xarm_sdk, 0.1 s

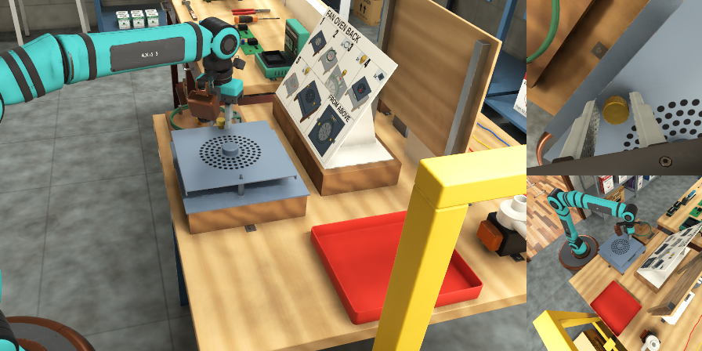R 743 -46 984, 0 0 -100, 44 -90 0, 34. Camera 26 -944 1649, 57 58 -59, 73 -68 3
arm.set_servo_cartesian([743.0, -45.8, 984.5, 179.9, -0.2, 26.0])
arm.set_gripper_position(266)

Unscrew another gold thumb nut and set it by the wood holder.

arm.set_servo_cartesian([743.2, -45.7, 984.4, 180.4, -0.1, 20.0])
